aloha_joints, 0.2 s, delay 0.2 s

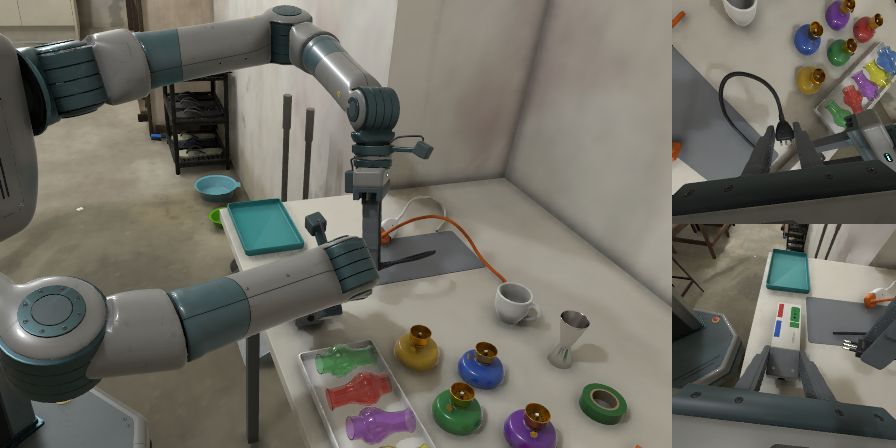R joints 76 -14 -82 52 -68 78 -77, 514 308 25, -49 45 -75, 67 74 0, 50. L joints 107 72 -111 109 -83 63 54, 585 402 85, 24 -26 -94, 29 -90 32, 34. Torso joints 555. Camera 901 -348 648, -40 76 -52, 86 50 8
[1.865, 1.252, -1.936, 1.902, -1.441, 1.107, 0.942, 0.26, 1.320, -0.250, -1.438, 0.902, -1.185, 1.365, -1.343, 0.39, 0.555]

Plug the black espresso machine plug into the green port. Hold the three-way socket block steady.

[1.797, 1.403, -1.903, 2.004, -1.516, 0.833, 0.670, 0.00, 1.313, -0.118, -1.484, 1.197, -1.308, 1.064, -0.892, 0.31, 0.555]
